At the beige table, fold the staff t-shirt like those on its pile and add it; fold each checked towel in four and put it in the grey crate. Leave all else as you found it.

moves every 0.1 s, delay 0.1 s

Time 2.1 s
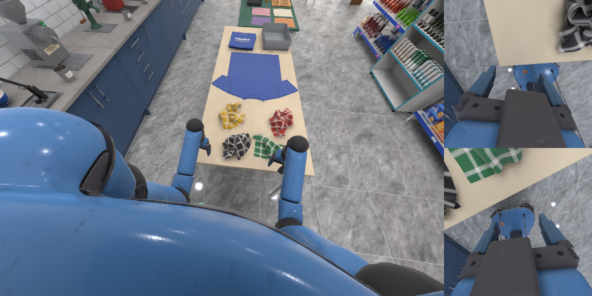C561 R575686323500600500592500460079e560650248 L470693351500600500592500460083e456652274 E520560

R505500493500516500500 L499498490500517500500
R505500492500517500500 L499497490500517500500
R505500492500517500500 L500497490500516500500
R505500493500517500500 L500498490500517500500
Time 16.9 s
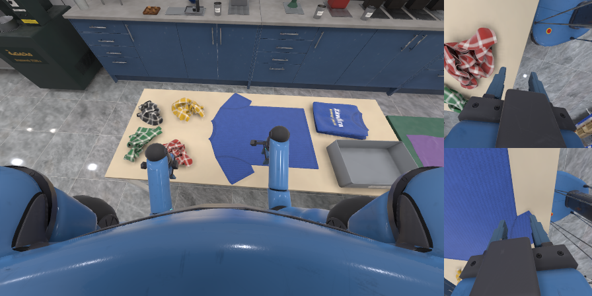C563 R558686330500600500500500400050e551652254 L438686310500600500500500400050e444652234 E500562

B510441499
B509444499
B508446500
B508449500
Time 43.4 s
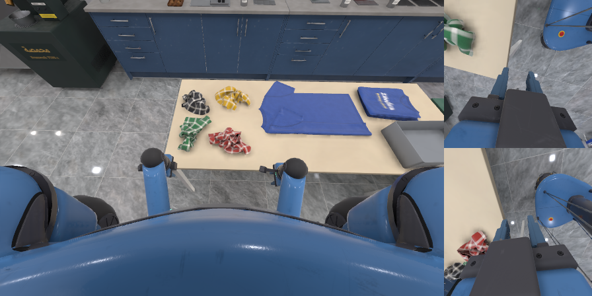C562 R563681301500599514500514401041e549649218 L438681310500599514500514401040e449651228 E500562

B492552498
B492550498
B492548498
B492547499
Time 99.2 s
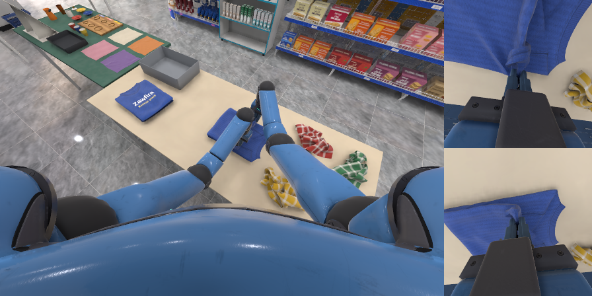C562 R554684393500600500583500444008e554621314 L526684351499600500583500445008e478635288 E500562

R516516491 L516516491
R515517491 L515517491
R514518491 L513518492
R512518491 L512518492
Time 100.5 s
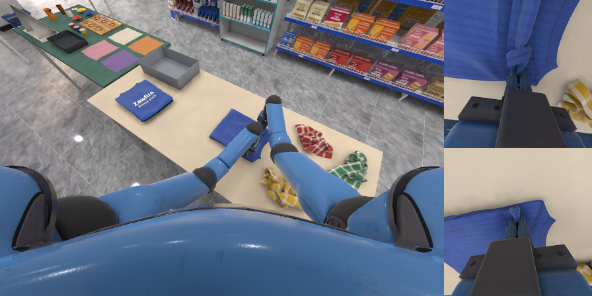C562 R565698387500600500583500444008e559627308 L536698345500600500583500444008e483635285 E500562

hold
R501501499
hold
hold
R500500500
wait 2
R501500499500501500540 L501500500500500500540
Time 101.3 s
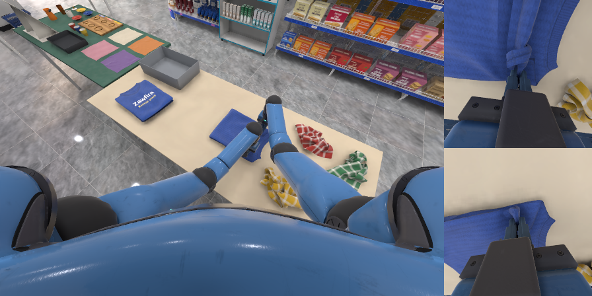C562 R565698387500600500583500444008e559627308 L536698345500600500583500444008e483635285 E500562

R501500499500501500540 L501500499500500500540
R501500499499500500540 L501500499500500500540
R501500499499500500540 L501500499500500500540
R501500500500500500538 L501499500500500500535
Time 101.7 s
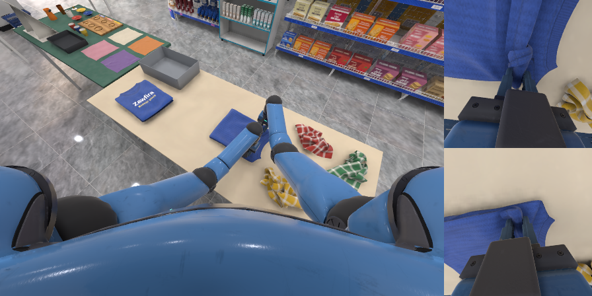C562 R565698386500600500583500444029e559627308 L537698344500600500583500444032e483634285 E500562

R501500500 L501499500
hold
hold
hold
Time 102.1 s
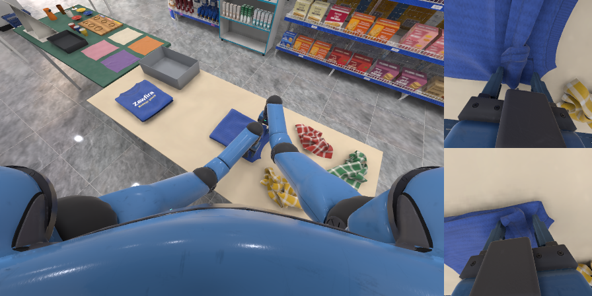C562 R566698386500600500583500444060e559627307 L537698344500600500583500444060e483634285 E500562

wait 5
R497499501 L498500501
R494500503 L495501503
R492501505 L492502505
R492502506 L491503505
R498504501 L498504501
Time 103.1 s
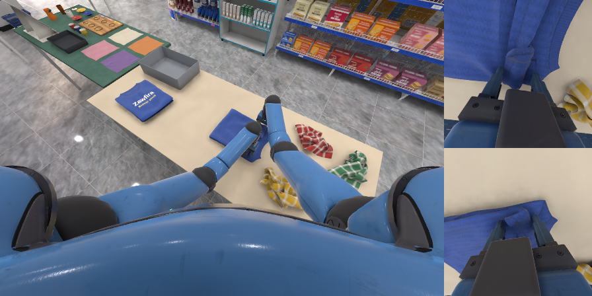C562 R563699387500600500583500444060e558626309 L535698346500600500583500444060e482635286 E500562

R505503496 L505503496
R510501493 L510501493
R512499491 L513499492
R513497491499500498500 L513497491499500499500
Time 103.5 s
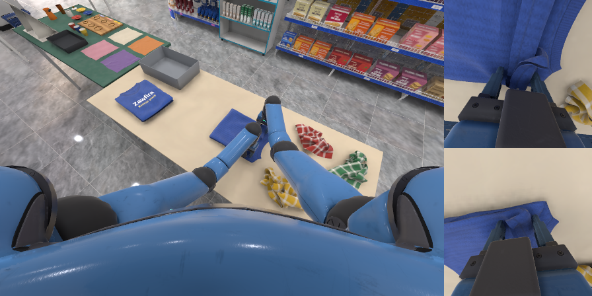C562 R565700386500600500583500444060e559627308 L536700345500600500583500444060e483634285 E500562

R513496492498500497500 L512495491498500497500
R512495492498500497500 L512494492497500496500
R512495491498500496500 L512495492497500496500
R513497491497500496500 L513497491497500496500
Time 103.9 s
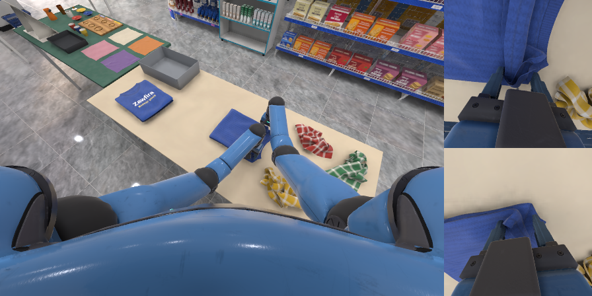C562 R570698383503600498583496444060e561629305 L542698341503600498583496444060e485634285 E500562

R513499491496500496500 L513499491497500496500
R513500491497500495500 L513500491497500495500
R513500491497500495500 L513500491497500495500
R510500493497500496500 L510500492498500496500
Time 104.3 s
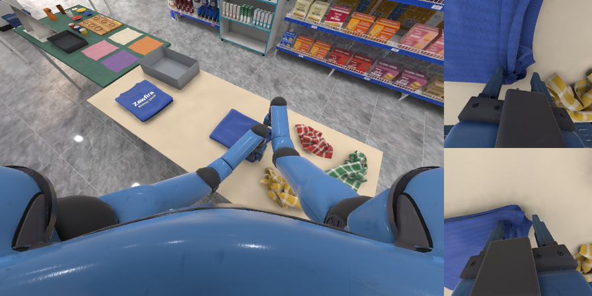C562 R576698379510599493582488444060e561630304 L548697337510599493582488444060e486633284 E500562

R507500495498500497500 L507500494498500497500
R504500497
L501500500
hold
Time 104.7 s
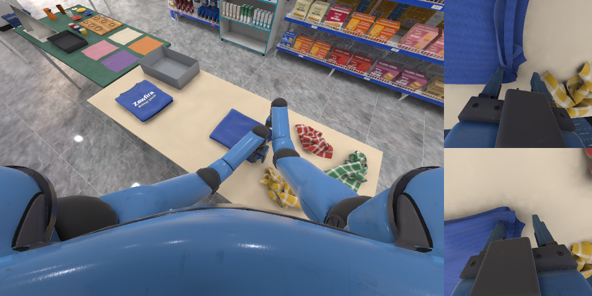C562 R580698377514599490582483445060e562631303 L551698335514599490582483445060e486633284 E500562

hold
hold
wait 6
L501500499500500499465
L502501498499500499500
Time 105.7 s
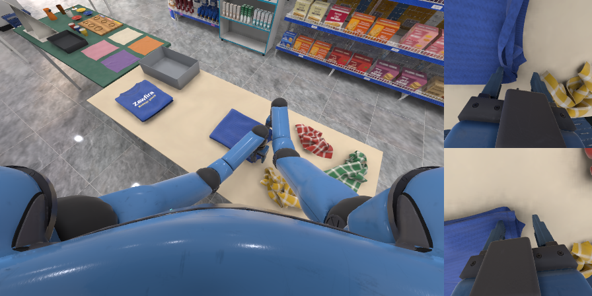C562 R580698377514599490582483445060e562631303 L551698335514599490582483445060e486633284 E500562

L502501498499500499500
L502501499499500499500
L502502499499500499500
L502501499499500499500
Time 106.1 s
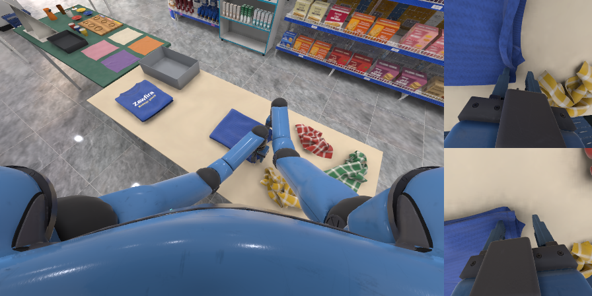C562 R580698377514599490582483445060e562631303 L552698334516598489581481445029e486633284 E500562

hold
L500500499500500499500
hold
hold
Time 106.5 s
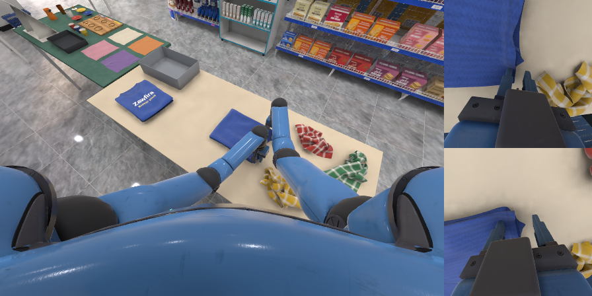C562 R580698377514599490582483445060e562631303 L553699334517598488581479445025e486633284 E500562

hold
R500496500 L499495501501500501500
R499492500501500501500 L497490502502500503500
R497488501502500502500 L495486503503500504500
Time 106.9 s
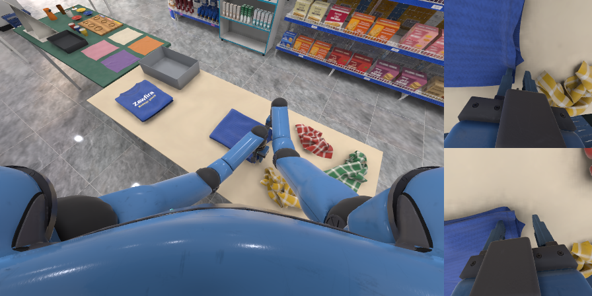C562 R580697377514599490582483445060e562631303 L552698334517598489581480445025e486633284 E500562

R495487503502500503500 L492484505504500506500
R489492507504500506500 L487490508505500508500
R484497511505500508500 L483497512505500508500
R485500510504500507500 L484500511504500507500
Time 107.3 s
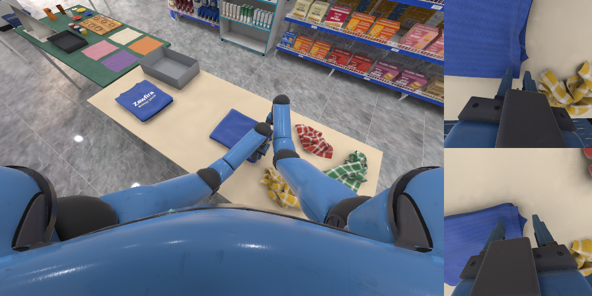C562 R577692379508600495582490444060e562632303 L549692337508600495583491444025e487633284 E500562

R488500508504500505500 L489500508504500505500
R494500504502500503500 L494500503502500503500
R498499501
L500499500
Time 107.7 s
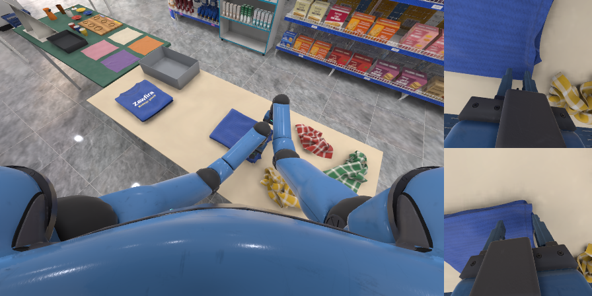C563 R572693382500600500583499444060e562631303 L543692340500600500583500444025e487633284 E500562

hold
hold
hold
R499502500 L499502501500500500535
R498504502 L498504502
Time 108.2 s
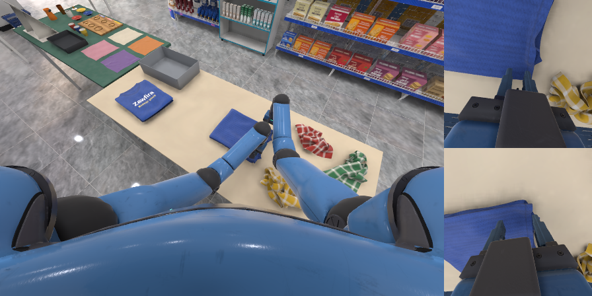C562 R572692382500600500583500444060e562631303 L543692340500600500583500444025e487633284 E500562

R496507504 L496507503
R495508504 L495509504
R497510503 L496510503
R499511502 L498510501
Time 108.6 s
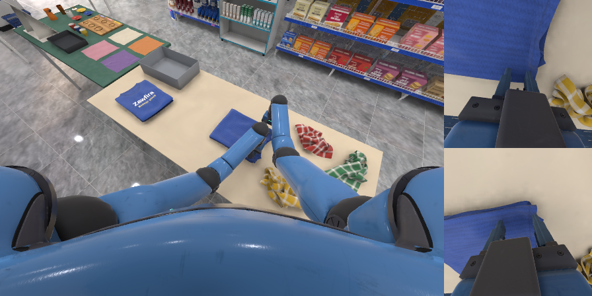C562 R570695383500600499583500444060e561630304 L542695342500600500583500444038e486633285 E500562

R499509500 L500509501
R500506500 L500507500
R500508500 L500508500
R500511500 L500511499
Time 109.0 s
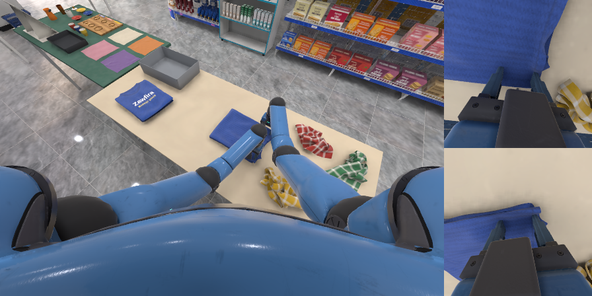C562 R570700384500600499583500444060e561629306 L541699342500600500583500444060e486633285 E500562

R500507499 L500507500
hold
R500505499500500500500 L500504500
hold
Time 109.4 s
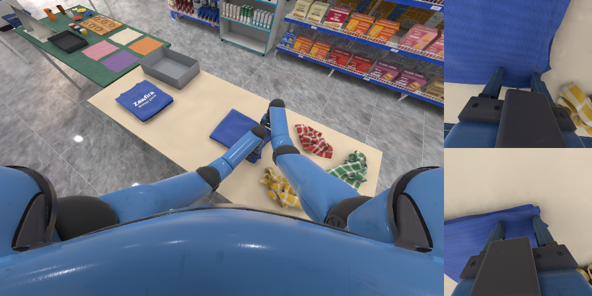C562 R570702385500600500583500444060e562629307 L542702343500600500583500444060e487633286 E500562

hold
hold
R500505500499500500497 L499504500500500500497
R499505500 L499504501
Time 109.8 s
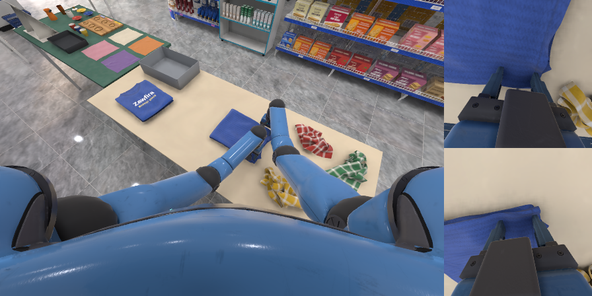C562 R570702385500600501583501444060e561629306 L542702343500600501583501444060e487633286 E500562

R498504500 L498503501
R498504501
R498505501499500500497 L498504502499500500497
R498504501499500500497 L498504502
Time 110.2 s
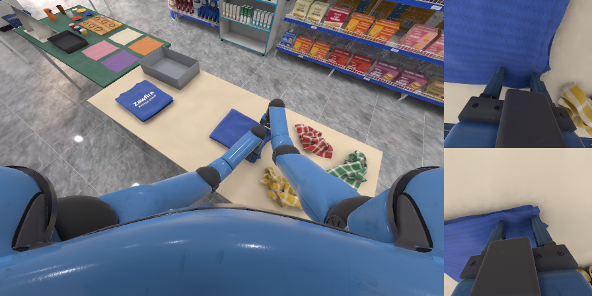C562 R569702385500600501583501444055e561629307 L541702343499600501583501444056e486633286 E500562

R498504501499500500497 L498503501499500499497
L497503502
R498505500499500500497 L497504502500500500497
R498505500
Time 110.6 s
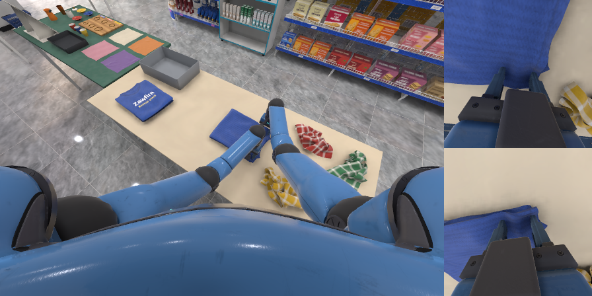C562 R569702386499600501583501444049e561628307 L540702344500600500583500444050e486633286 E500562

R498504500499500499497 L498503501499501500497
R498504501 L497504502
R498505501499500500497 L497504502499500500497
hold
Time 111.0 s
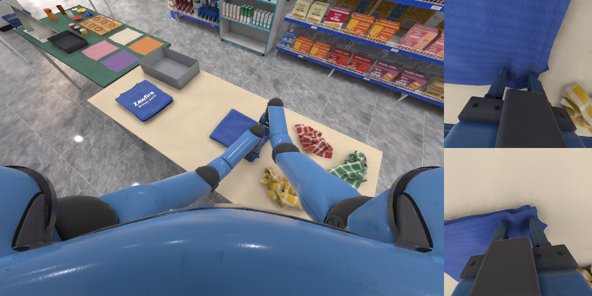C562 R568702386500600500583500444044e561627308 L540702344500600500583500444045e486633286 E500562

R498505501500500500497 L498504501500500500497
R497505501 L497504502
R498504501499500500497 L497504502499500500497
R498505501 L497504502
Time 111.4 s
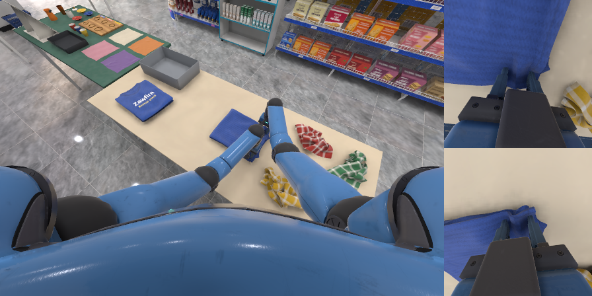C562 R567702387500600501583501444039e560627308 L539702345500600501583500444040e485633287 E500562

R498505501499500500497 L497504501500500500497
L497504501
R498505500499500500497 L497504501499500500497
R497505501 L497504501
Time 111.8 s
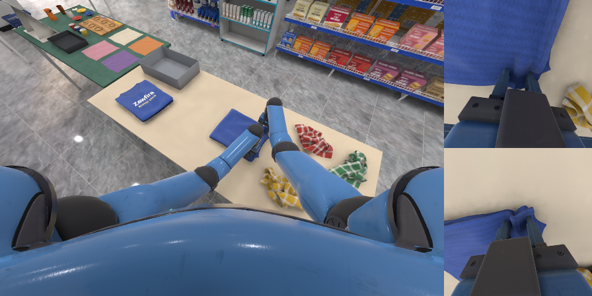C562 R567701387500600500583500444035e560626309 L539702345500600501583500444035e485633287 E500562

R497505501500500500497 L497504501500500500497
L497504502
R498505500499500500497 L497504502499500501497
R498505501
